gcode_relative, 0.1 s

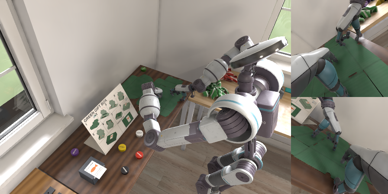R 576 -254 17, 23 1 -97, 97 11 23, 37, tips 23 18 141, 23 96 142, 8 54 93. L 677 -112 18, 1 0 -100, -13 99 0, 85, tips 21 14 152, 22 -128 153, 8 -55 93. Base. Camera -74 1025 1361, 44 -57 -69, -79 -62 1

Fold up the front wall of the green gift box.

T1 G91 G1 X1.7 Y0.4 Z1.0 A0.0 B0.0 C0.0 S34.1
T2 G91 G1 X0.0 Y0.0 Z0.0 A0.0 B0.0 C0.0 S69.5
